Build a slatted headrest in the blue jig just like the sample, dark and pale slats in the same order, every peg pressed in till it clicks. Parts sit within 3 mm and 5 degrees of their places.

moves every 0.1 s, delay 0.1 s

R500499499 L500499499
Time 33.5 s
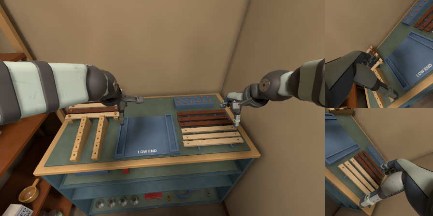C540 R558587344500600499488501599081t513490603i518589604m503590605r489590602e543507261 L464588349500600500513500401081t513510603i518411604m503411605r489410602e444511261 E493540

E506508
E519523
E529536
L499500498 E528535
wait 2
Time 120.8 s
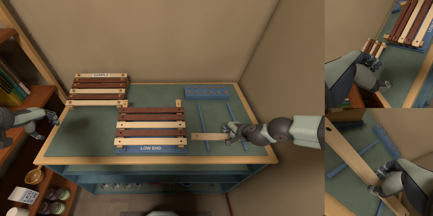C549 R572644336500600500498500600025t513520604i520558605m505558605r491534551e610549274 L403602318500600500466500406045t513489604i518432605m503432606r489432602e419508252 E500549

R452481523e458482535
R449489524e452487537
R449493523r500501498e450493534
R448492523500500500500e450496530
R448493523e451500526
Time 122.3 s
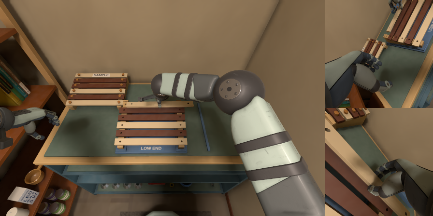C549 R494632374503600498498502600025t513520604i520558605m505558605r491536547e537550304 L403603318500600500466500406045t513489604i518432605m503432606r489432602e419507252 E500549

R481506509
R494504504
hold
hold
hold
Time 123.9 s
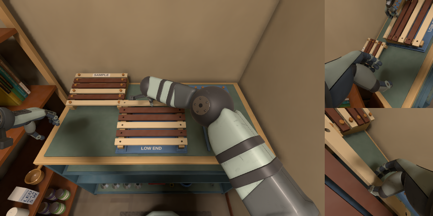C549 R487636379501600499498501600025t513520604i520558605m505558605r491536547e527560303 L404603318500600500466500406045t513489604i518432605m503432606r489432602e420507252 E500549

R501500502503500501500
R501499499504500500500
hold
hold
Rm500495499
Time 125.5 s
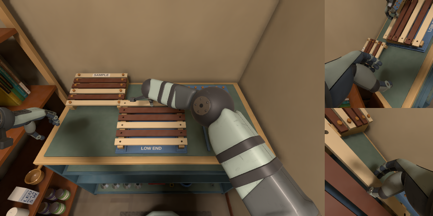C549 R487636380500600504498496600033t512516605i520561605m506561605r491536547e527560304 L404603318500600500466500406045t513489604i518432605m503432606r489432602e420507252 E500549

R501497498
R502488498
R507479500t500501500r500500501
R523478505500501500500r500499503
R540482509499502500500m500501500r500499504
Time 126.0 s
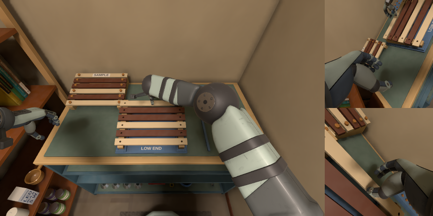C549 R489631381500600504498496600033t512516605i520562605m506561605r491535550e528557303 L404603318500600500466500406045t513489604i518432605m503432606r489432602e420507252 E500549

R553490513499503501500r500499504
R556498514499503501500r500500503
R558503514499503500500r500500502e535504507
R556504513500503500500
R557506514500504500500r500500501
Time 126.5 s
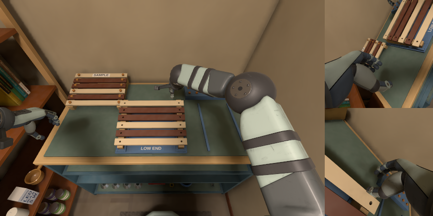C549 R515629388500600502503498600033t512516605i520562605m506562605r491534555e545552306 L403603318500600500466500406045t513489604i518432605m503432606r489432602e419507252 E500549

R557507513499503500500
R556509513499503500500
R556511513500503500500
R555514513500503500500
R551514512500503500500
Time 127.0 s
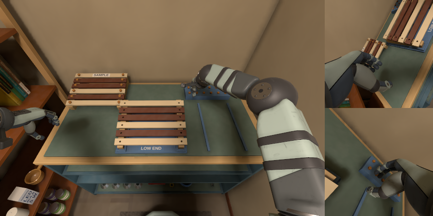C549 R544634395500600501509499600033t513516605i520562605m506562605r491534555e559557307 L403603317500600500466500406045t513489604i518432605m503432606r489432602e419507252 E500549

R541512509
R529509506500501500500
R515504502
R505501500500501499500
hold
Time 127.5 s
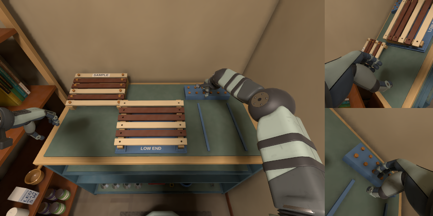C549 R560639399500600500511500599033t512516605i520562605m506562605r491534555e564565308 L403603317500600500466500406045t513489604i518432605m503432606r489432602e419507252 E500549

R499499498500500500500
R500499498 B500499501
B501492509
B502478523
B503462540
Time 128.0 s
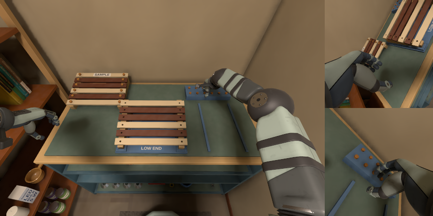C549 R560639400500600500512500599033t512516605i520562605m506562605r491534555e565565308 L404603318500600500466500406045t513489604i518432605m503432606r489432602e420507253 E500549

B504450552
B505444559
B506443560
B505447556
B504457546
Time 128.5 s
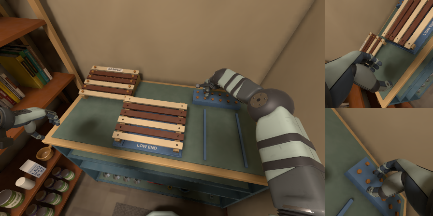C549 R559639400500600500512500599033t512516605i520562605m506562605r491534555e561566308 L403602318499600501466500406045t513489604i518432605m503432606r489432602e416507254 E500549

B502471532
B501487515
hold
hold
hold
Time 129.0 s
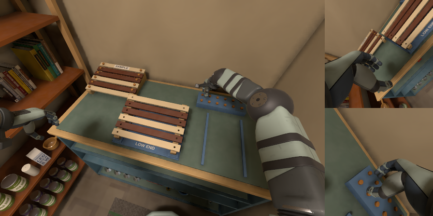C549 R559639399500600500512500599033t512516605i520562605m506562605r491534555e563565308 L403602317500600500466500406045t513489604i518432605m503432606r489432602e418508252 E500549

hold
hold
hold
hold
hold
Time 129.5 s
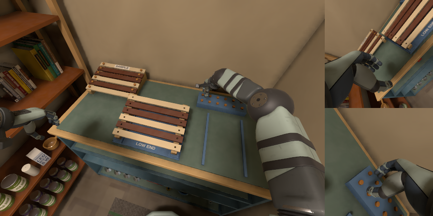C549 R560639399500600500512500599033t512516605i520562605m506562605r491534555e563565308 L403602317500600500466500406045t513489604i518432605m503432606r489432602e419507252 E500549

R498504499t500502500i500498500m500499500
R497510501500499499500t500505500i500496500m500495500
R497517501499499499500t500505499i500498499m500498499
R497519501t500501500i500499500m500499500
R499518500
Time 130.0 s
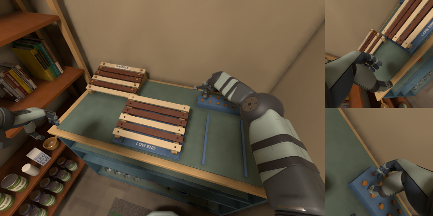C549 R559644400501600499511501599026t513521604i520559605m506559605r491534555e561570309 L403603317500600500466500406045t513489604i518432605m503432606r489432602e419507252 E500549

R499514499t500504499i499497500m500497500r500500499
R501507498t500501500i500499500m500499500r501500500
R501502497t500502500i500499500m500499500r501500500
Rt500506499i500497499m500497499r500500499
Rt500499500i500500501m500499500r499500500
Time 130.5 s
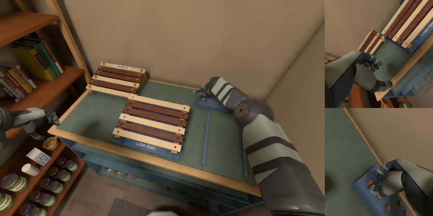C549 R558649401501600499511501599023t513522604i520558605m506558605r492534555e559576309 L403603317500600500466500406045t513489604i518432605m503432606r489432602e419507252 E500549

Ri500501500
Rr500500501
hold
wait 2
R503503498500500499500
R504508499
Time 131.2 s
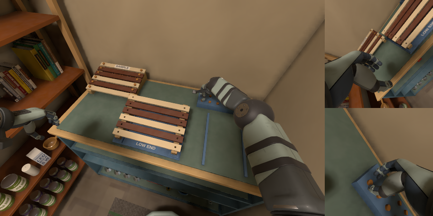C549 R558649401501600499511501599024t512521604i520558605m506557605r492534556e559576309 L403603317500600500466500406045t513489604i518432605m503432606r489432602e419507252 E500549

R503511499
R502510498500499500500
R501506497
R501501497500500500500
hold
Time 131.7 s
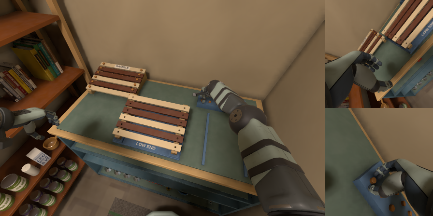C549 R559654401502600499510501600024t513521604i520558605m506557605r492534556e558581309 L403603317500600500466500406045t513489604i518432605m503432606r489432602e419507252 E500549

hold
R500501498t500501500i500499500m500499500
R500503498500501500500t500504500i500496500m500496500
R500502498
Rt500504500i500496500m500496500
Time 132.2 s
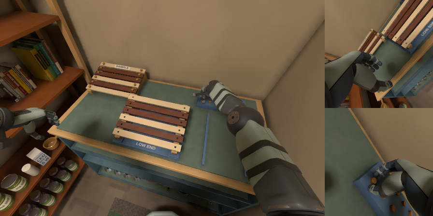C549 R559654401502600499511501599020t512523604i520556605m506555605r492534556e556583309 L403603317500600500466500406045t513489604i518432605m503432606r489432602e419507252 E500549

Rt500504500i500496500m500496500
Ri500496500m500496500
Rt500504500i500496500m500495500
Rt500505500i500495500m500495500
Rt500505500i500495500m500495500
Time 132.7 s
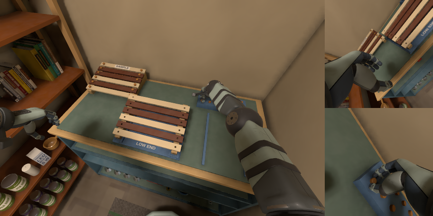C549 R559654402502600499511501599011t512526605i520550605m506549605r492534556e556584309 L403603318500600500466500406045t513489604i518432605m503432606r489432602e419508252 E500549

Rt500502500i500499500m500499500
Rt501506498i499498499m499498499r500500499
Rt501511496i499496498m499496497r500500497
R500498497t502514495i499494498m499494497
R500492497i499494498
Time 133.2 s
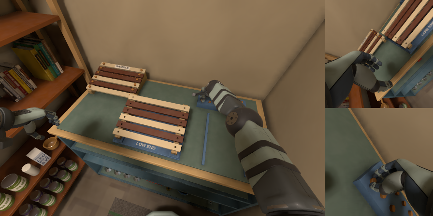C549 R559654401502600499511501599007t513528604i520549605m505547605r492534554e556584309 L403603318500600500466500406045t513489604i518432605m503432606r489432602e419507252 E500549

R501483498i498493498r500500498
R501476497t500507498i498494498m500497499r500500498
R501472497r500500498
R500470495500499500500r500500498
R495472487500495500500r500500498
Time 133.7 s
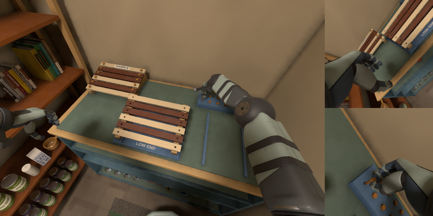C549 R559644401502600499511501599007t513529604i520550606m505546605r492534551e559574309 L403602317500600500466500406045t513489604i518432605m503432606r489432602e419507252 E500549

R489475477501491499500e526459491
R482480466502487498500r500501498
R477484457502484497500
R475489452502482497500t500509498i499493498
R474491451502481498500t500510497i499492497m500496498r500501499
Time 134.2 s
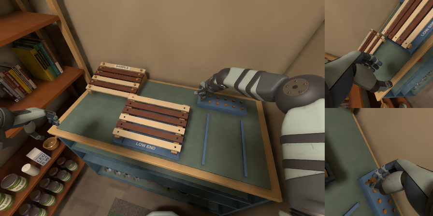C549 R551633386505600503490498599007t513529604i520550606m505546605r492535548e571552304 L403602317500600500466500406045t513489604i518432605m503432606r489432602e419507252 E500549

R474493451502481497500t500511497
R474493451502481497500t501511496
R475494452502481497500e513485486
R475495453502482497500
R475496453502482497500t501509497
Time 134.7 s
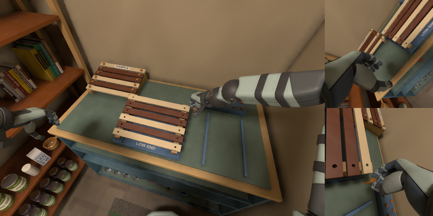C549 R537630361509599510457495590006t512529604i520549605m505546605r492536547e581539295 L403603318500600500466500406045t513489604i518432605m503432606r489432602e419508252 E500549

R475497452502481497500t501507498i499494498m500497499
R475499452502481497500
R475501453501482497500
R474503452502481497500i498494498e499497498
R475504452502481498500
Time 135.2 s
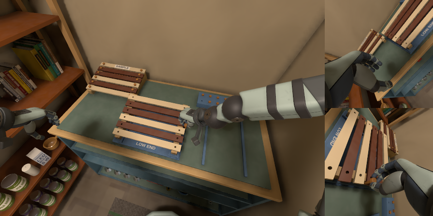C549 R524629337510598517429495570006t512528604i521549605m505546605r492536547e582533290 L403603318500600500466500406045t513489604i518432605m503432606r489432602e419508252 E500549

R478508457502483498500
R481512465502486498500
R488517478501491499500
R496520492500496499500
R501515501
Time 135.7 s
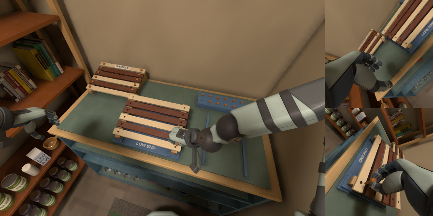C549 R514635321508597522414496551007t512528604i520549605m505546605r492536547e579535293 L403602318500600500466500406045t513489604i518432605m503432606r489432602e419507253 E500549

hold
hold
hold
hold
R501500499
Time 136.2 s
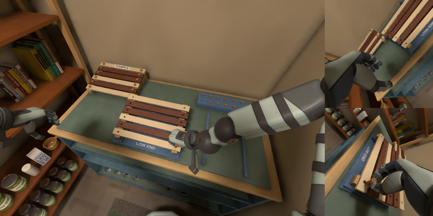C549 R515638321509597522414496551007t512528604i520549605m505546605r492536547e578538295 L403602318500600500466500406045t513489604i518432605m503432606r489432602e419507252 E500549

R501501499500499501500
R500502499502499503500
R499503499503499504500
R499503500
R500503501501500501500
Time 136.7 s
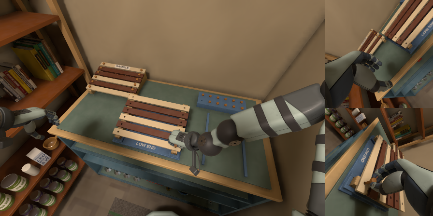C549 R514639321505597525413492549007t512528604i520549605m505546605r492536547e581541295 L403602318500600500466500406045t513489604i518432605m503432606r489432602e419507252 E500549

R500503501
hold
hold
R501500499
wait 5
R500500500
hold
hold
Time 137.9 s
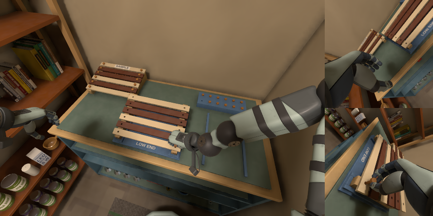C549 R514640322504597525413491549007t512528604i520549605m505546605r492536547e581543296 L403602318500600500466500406045t513489604i518432605m503432606r489432602e419507252 E500549

hold
R501502499
R501504500
R501505501
R501505501
R501506500
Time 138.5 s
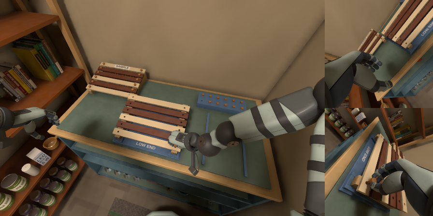C549 R514642322504597525413491549007t512528604i520549605m505546605r492536547e581544297 L403602318500600500466500406045t513489604i518432605m503432606r489432602e419507252 E500549

R501508501t500508498i499493497
R502510501t500509497i498492497
R502510502t501511497i498492497m500496498
hold
Ri499492497
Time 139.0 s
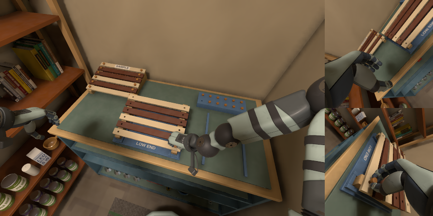C549 R514645323504597525413491549006t510528604i519549605m505545605r492536547e581547299 L403602318500600500466500406045t513489604i518432605m503432606r489432602e419508253 E500549

Rt504511497m500499500
Ri499491497
Rt503508498i498493498
R501500498t501503499i499498499
R501498498t500499500i499500500m500500499
R500493497i500500499m500501500
